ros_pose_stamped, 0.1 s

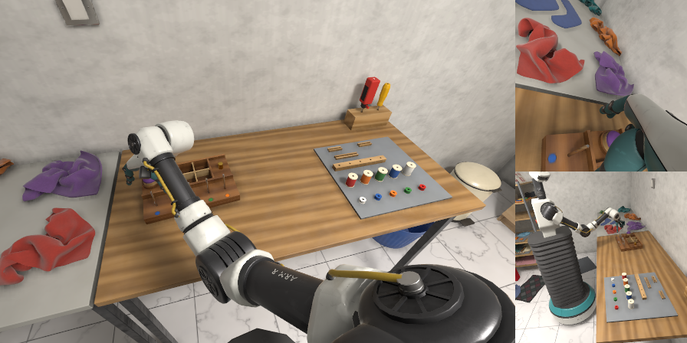R 647 -97 920, 8 4 -100, 78 62 9, 96, tips 15 -12 123, 23 103 125, 6 106 125, -10 40 66, -22 39 59. Base. Head -37 43. Camera 77 -52 1453, 56 -44 -70, -60 -80 2
pose: {position: {x: 0.6468, y: -0.0970, z: 0.9201}, orientation: {x: 0.434, y: 0.900, z: 0.037, w: 0.027}}
gripper: {position: 0.0960}
thumb: {thumb_x: 0.0151, thumb_y: -0.0123, thumb_z: 0.1228}
index: {index_x: 0.0235, index_y: 0.1028, index_z: 0.1253}
middle: {middle_x: 0.0065, middle_y: 0.1057, middle_z: 0.1255}
ring: {ring_x: -0.0096, ring_y: 0.0405, ring_z: 0.0660}
little: {little_x: -0.0215, little_y: 0.0391, little_z: 0.0592}
base: {forward: 0.0000, left: 0.0000, turn_left: 0.000}
head: {pan: -0.643, tilt: 0.743}

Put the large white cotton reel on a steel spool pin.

pose: {position: {x: 0.6471, y: -0.0958, z: 0.9200}, orientation: {x: 0.434, y: 0.900, z: 0.037, w: 0.027}}
thumb: {thumb_x: 0.0150, thumb_y: -0.0122, thumb_z: 0.1226}
index: {index_x: 0.0238, index_y: 0.1062, index_z: 0.1239}
middle: {middle_x: 0.0065, middle_y: 0.1060, middle_z: 0.1254}
ring: {ring_x: -0.0096, ring_y: 0.0405, ring_z: 0.0661}
little: {little_x: -0.0212, little_y: 0.0391, little_z: 0.0589}
base: {forward: -0.0005, left: -0.0026, turn_left: -0.003}
head: {pan: -0.641, tilt: 0.743}
